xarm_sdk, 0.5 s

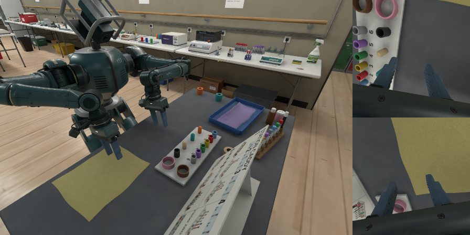R 485 -233 869, 26 3 -97, -96 -8 -26, 53. L 466 19 869, 25 2 -97, -96 -8 -25, 51. Base. Camera 963 -430 1333, -56 63 -55, 74 67 1
right.set_servo_cartesian([484.6, -232.8, 869.1, -165.0, 0.5, -84.9])
right.set_gripper_position(413)
left.set_servo_cartesian([466.1, 18.8, 868.5, -165.3, 0.0, -85.3])
left.set_gripper_position(393)
base.move(0.0, 0.0, 0.0)

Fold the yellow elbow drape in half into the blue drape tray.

right.set_servo_cartesian([461.0, -304.3, 847.8, -171.7, -0.1, -83.6])
left.set_servo_cartesian([436.2, -52.8, 846.2, -172.1, -0.2, -84.0])
left.set_gripper_position(427)
base.move(0.0, 0.1, 0.0)
